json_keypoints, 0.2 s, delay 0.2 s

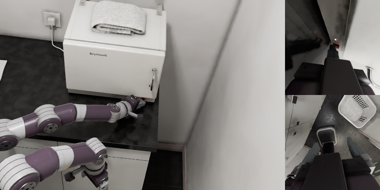R 371 -182 1062, 0 0 -100, 0 -100 0, 94. L 816 46 974, 90 8 -43, 43 3 90, 0. Camera 24 -641 2221, 50 43 -75, 74 -66 11
{"right": {"points": [371.2, -181.8, 1182.2, 371.1, -124.7, 1062.2, 371.2, -238.7, 1062.1]}, "left": {"points": [707.9, 35.4, 1026.1, 820.0, 45.8, 983.4, 811.4, 45.3, 965.4]}}

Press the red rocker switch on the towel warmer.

{"right": {"points": [373.7, -181.0, 1181.5, 373.5, -124.0, 1061.5, 373.6, -238.0, 1061.5]}, "left": {"points": [697.6, 29.1, 1027.8, 809.8, 39.5, 985.6, 801.3, 38.9, 967.5]}}
